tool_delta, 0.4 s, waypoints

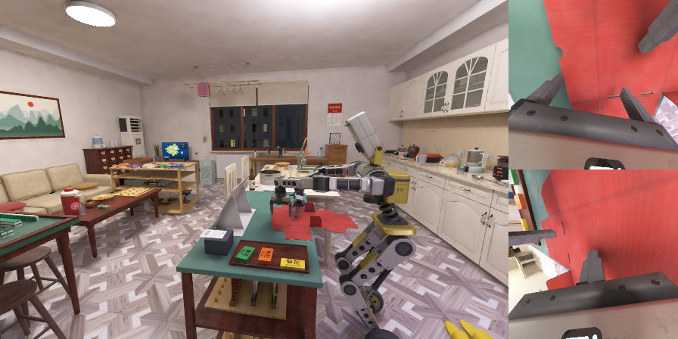R 267 551 1309, -22 73 -64, -7 65 76, 0. L 161 518 1259, 4 100 3, 92 -2 -40, 105. Base. Camera 1353, 0 18 98, 100 1 0

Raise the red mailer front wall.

R486497509500498497501 L501469531499496503500 B500500500
